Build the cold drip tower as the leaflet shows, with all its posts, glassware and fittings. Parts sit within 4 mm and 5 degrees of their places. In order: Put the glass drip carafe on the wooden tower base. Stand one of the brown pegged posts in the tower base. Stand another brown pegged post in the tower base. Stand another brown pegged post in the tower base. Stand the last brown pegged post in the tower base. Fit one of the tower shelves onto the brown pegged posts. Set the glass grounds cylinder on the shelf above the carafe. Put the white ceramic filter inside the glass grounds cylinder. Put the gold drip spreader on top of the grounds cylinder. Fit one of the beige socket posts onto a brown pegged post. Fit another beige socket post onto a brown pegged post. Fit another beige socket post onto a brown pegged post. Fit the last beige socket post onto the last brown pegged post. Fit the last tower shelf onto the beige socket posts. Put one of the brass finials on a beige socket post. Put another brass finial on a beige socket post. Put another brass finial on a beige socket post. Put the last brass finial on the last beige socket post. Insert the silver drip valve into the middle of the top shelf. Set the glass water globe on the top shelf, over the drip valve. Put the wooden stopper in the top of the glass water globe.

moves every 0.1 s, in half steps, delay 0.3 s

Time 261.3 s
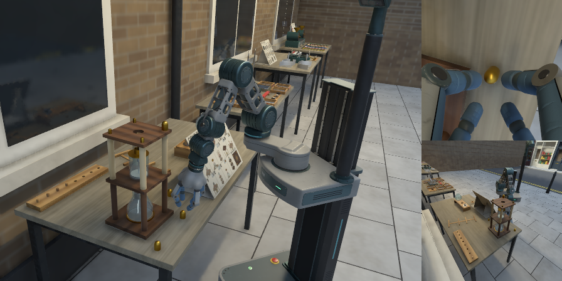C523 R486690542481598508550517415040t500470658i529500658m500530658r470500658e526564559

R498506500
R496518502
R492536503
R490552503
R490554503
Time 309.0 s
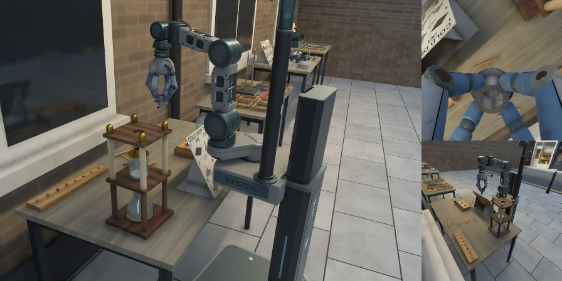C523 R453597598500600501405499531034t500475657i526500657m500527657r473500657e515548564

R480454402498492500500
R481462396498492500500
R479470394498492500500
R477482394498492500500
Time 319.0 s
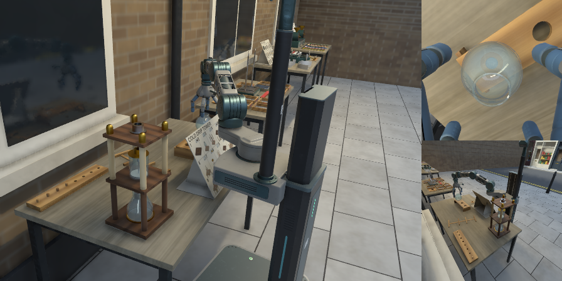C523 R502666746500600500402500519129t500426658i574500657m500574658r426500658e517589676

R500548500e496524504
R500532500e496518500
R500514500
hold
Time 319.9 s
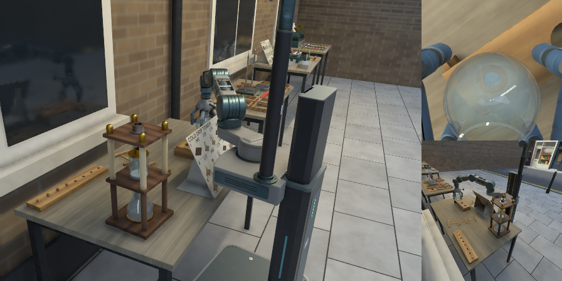C523 R502682746500600500402500520127t500427658i573500657m500573658r426500658e516596678

Rt500511500i489500500m500489500r511500500
Rt500500499i499500500m500499500r500500499
Rt500503500i492500500m500493500r506500500
Rt500508499i484500499m500486499r514500499
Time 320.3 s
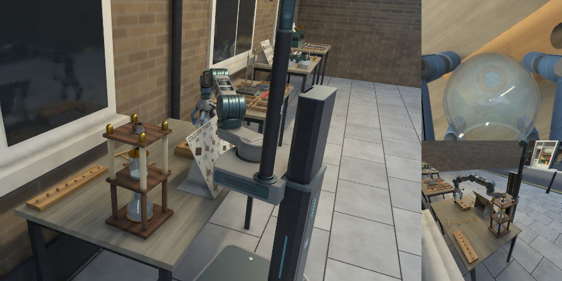C523 R502682745500600500402500520102t500440658i560500657m500561658r439500658e516596678

Rt500513499i479500498m500480498r519500499
Rr518500498
Rt500511499i480500497
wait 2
R500482500
R500460500
R499430494
R495408484
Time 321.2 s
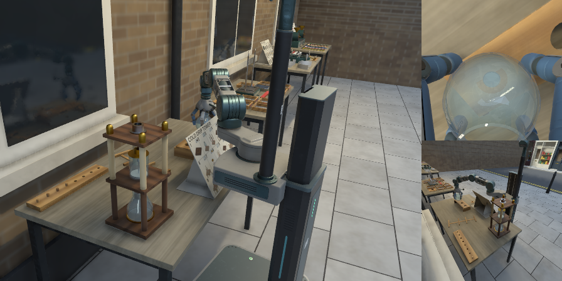C523 R502682746500600500402500520100t500441657i559500658m500560658r440500658e516596678

R489400463
R487406443
R480416426
R479424418
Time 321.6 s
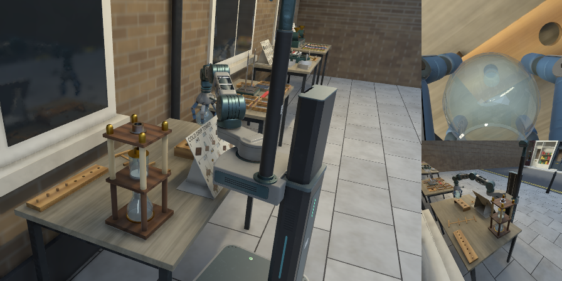C523 R502666743500600500402500520100t500441657i559500658m500560658r440500658e515585672

R477432412498498500500
R478438406e481442410
R476442404
R472446401
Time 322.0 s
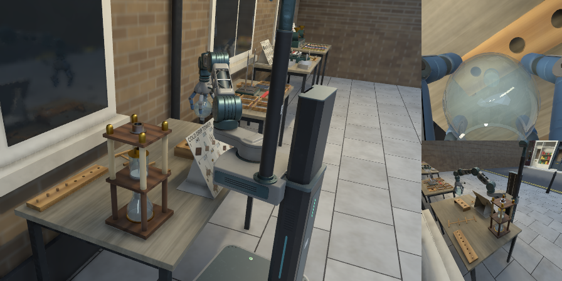C523 R498650728500600501402500519100t500441657i559500658m500560658r440500658e512569656

R474450401
R474450400498498500500
R474450400
R474450400
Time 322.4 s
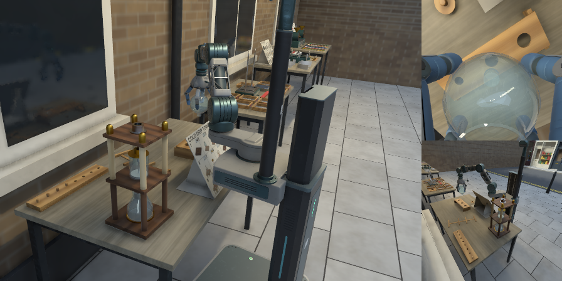C523 R492638708500600501402499519100t500441657i559500658m500560658r440500658e509558636

R472450401
R472450401498498500500
R472450401
R472450401498498498500
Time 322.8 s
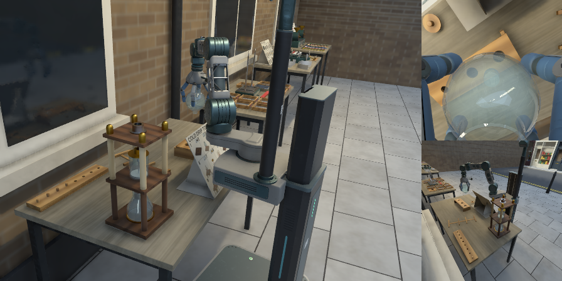C523 R487628687499600501402499518100t500441657i559500658m500560658r440500658e509551616

R472448401
R470448401498498500500
R472448403
R472448403498498500500e510498431
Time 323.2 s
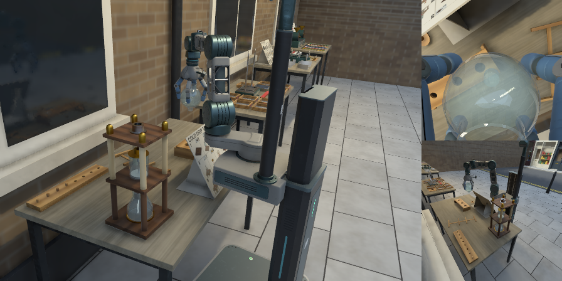C523 R481618667500600501401500517100t500441657i559500658m500560658r440500658e511548598

R470448403498496500500
R470448403
R470448405
R470448405498498500500
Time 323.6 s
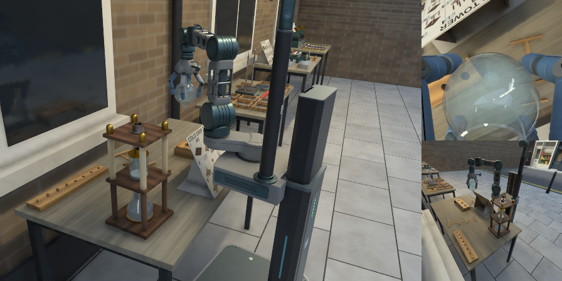C523 R475607646500600500401499516100t500441657i559500658m500560658r440500658e514548583

R468446403500496500500
R468448403500496500500
R468452403498496500500
R468454401498496500500
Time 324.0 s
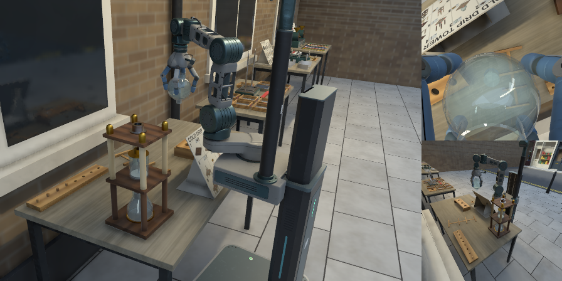C523 R469596626500600500401500514100t500441657i559500658m500560658r440500658e518548574

R468458401498496500500
R468460399498496502500
R467464397498496504500
R467466397498496506500
